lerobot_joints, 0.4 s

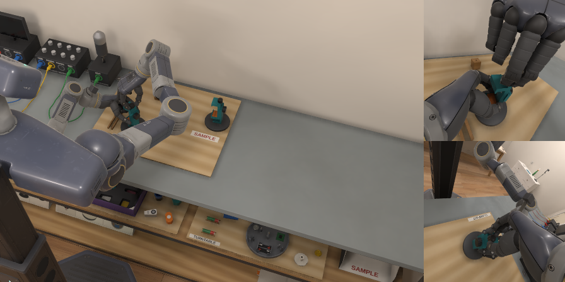R joints 15 79 -80 43 112 -94 -98, 537 -65 965, 0 0 -100, -60 80 0, 16, tips 15 31 125, 24 62 126, 6 62 126, -10 40 66, -21 39 60. L joints -44 36 60 68 29 -76 -19, 539 -58 882, -25 -75 -61, -95 32 0, 28, tips 16 -26 124, 24 -68 125, 6 -70 125, -10 -43 56, -22 -42 50. Torso joints 616. Base. Camera -529 -680 2255, 60 17 -78, 31 -95 3
{"right_j1.pos": 14.7, "right_j2.pos": 78.9, "right_j3.pos": -80.1, "right_j4.pos": 43.5, "right_j5.pos": 111.7, "right_j6.pos": -94.4, "right_j7.pos": -98.1, "right_grip.pos": 17, "right_thumb_x.pos": 15.5, "right_thumb_y.pos": 30.9, "right_thumb_z.pos": 124.7, "right_index_x.pos": 24.3, "right_index_y.pos": 62.3, "right_index_z.pos": 125.7, "right_middle_x.pos": 6.5, "right_middle_y.pos": 61.7, "right_middle_z.pos": 126.0, "right_ring_x.pos": -9.9, "right_ring_y.pos": 40.5, "right_ring_z.pos": 65.9, "right_little_x.pos": -21.4, "right_little_y.pos": 38.6, "right_little_z.pos": 59.6, "left_j1.pos": -43.7, "left_j2.pos": 36.1, "left_j3.pos": 60.1, "left_j4.pos": 68.3, "left_j5.pos": 29.4, "left_j6.pos": -76.2, "left_j7.pos": -18.9, "left_grip.pos": 29, "left_thumb_x.pos": 15.6, "left_thumb_y.pos": -26.3, "left_thumb_z.pos": 124.2, "left_index_x.pos": 24.2, "left_index_y.pos": -67.9, "left_index_z.pos": 125.2, "left_middle_x.pos": 6.2, "left_middle_y.pos": -70.0, "left_middle_z.pos": 125.3, "left_ring_x.pos": -10.2, "left_ring_y.pos": -43.4, "left_ring_z.pos": 55.5, "left_little_x.pos": -22.2, "left_little_y.pos": -41.8, "left_little_z.pos": 50.5, "t1.pos": 616.4, "forward.pos": 0.0, "left.pos": 0.0, "turn_left.pos": 0.0}

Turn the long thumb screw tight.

{"right_j1.pos": 21.8, "right_j2.pos": 77.4, "right_j3.pos": -80.6, "right_j4.pos": 54.0, "right_j5.pos": 111.1, "right_j6.pos": -84.6, "right_j7.pos": -82.6, "right_grip.pos": 0, "right_thumb_x.pos": 15.3, "right_thumb_y.pos": 33.5, "right_thumb_z.pos": 124.0, "right_index_x.pos": 23.6, "right_index_y.pos": 56.7, "right_index_z.pos": 124.9, "right_middle_x.pos": 6.3, "right_middle_y.pos": 56.9, "right_middle_z.pos": 124.7, "right_ring_x.pos": -9.9, "right_ring_y.pos": 40.5, "right_ring_z.pos": 65.9, "right_little_x.pos": -21.1, "right_little_y.pos": 38.7, "right_little_z.pos": 59.7, "left_j1.pos": -43.7, "left_j2.pos": 36.1, "left_j3.pos": 60.1, "left_j4.pos": 68.2, "left_j5.pos": 29.2, "left_j6.pos": -76.2, "left_j7.pos": -18.9, "left_grip.pos": 13, "left_thumb_x.pos": 15.7, "left_thumb_y.pos": -47.3, "left_thumb_z.pos": 118.1, "left_index_x.pos": 22.7, "left_index_y.pos": -57.1, "left_index_z.pos": 122.3, "left_middle_x.pos": 5.7, "left_middle_y.pos": -60.9, "left_middle_z.pos": 122.7, "left_ring_x.pos": -10.3, "left_ring_y.pos": -43.7, "left_ring_z.pos": 55.4, "left_little_x.pos": -21.4, "left_little_y.pos": -40.9, "left_little_z.pos": 51.2, "t1.pos": 615.5, "forward.pos": 0.0, "left.pos": -0.1, "turn_left.pos": 0.0}
